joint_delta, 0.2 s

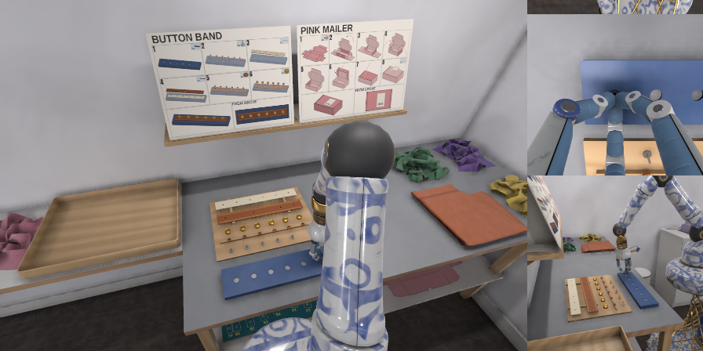R joints 19 35 -3 115 -3 41 -79, 396 -157 45, -19 0 -98, 50 86 -10, 0, tips 0 -8 146, 6 4 146, -6 4 146. Torso joints 496. Base. Head -15 41. Camera 21 130 768, 73 -19 -66, -26 -97 0

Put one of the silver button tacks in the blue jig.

R500505500501500493500500t500508495i489494493m511494493 B500500500
